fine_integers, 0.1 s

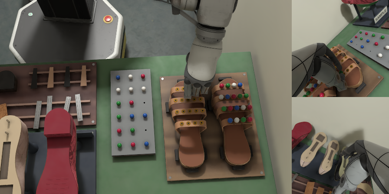R 631 56 301, 0 0 -100, 100 0 0, 104, tips 9 -10 133, 25 112 135, 7 113 135, -11 113 131. L 517 555 58, 7 -1 -100, -99 12 -7, 3, tips 17 -37 123, 19 -65 124, 7 -48 74, -11 -45 66. Base. Camera 862 483 839, -37 -5 -93, -9 100 -2
63054,5575,30103,-22212,-22213,49,10370,876,-996,13308,2489,11223,13492,652,11267,13535,-1138,11306,13135,51748,55534,5833,-20473,23175,-829,298,1736,-3691,12279,1941,-6461,12397,722,-4755,7390,-1083,-4458,6618,0,0,0

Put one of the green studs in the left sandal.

63036,5560,30131,-22215,-22213,46,10370,877,-993,13308,2491,11221,13493,655,11266,13535,-1140,11305,13136,51734,54541,6487,-20467,23170,-836,872,1675,-3333,12285,1753,-7000,12398,722,-4755,7890,-1083,-4358,7018,-5,-19,-2
